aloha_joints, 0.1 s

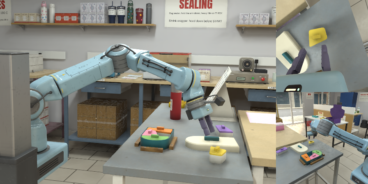R joints 41 66 -73 86 55 60 146, 160 -645 103, -13 -41 -90, -96 28 1, 45. Torso joints 521. Camera -1033 -682 410, 96 23 -15, 24 -97 2
[0.721, 1.144, -1.268, 1.508, 0.958, 1.045, 2.547, 0.62, 0.521]

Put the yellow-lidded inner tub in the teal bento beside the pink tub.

[0.768, 1.176, -1.265, 1.436, 0.965, 1.053, 2.584, 0.62, 0.521]
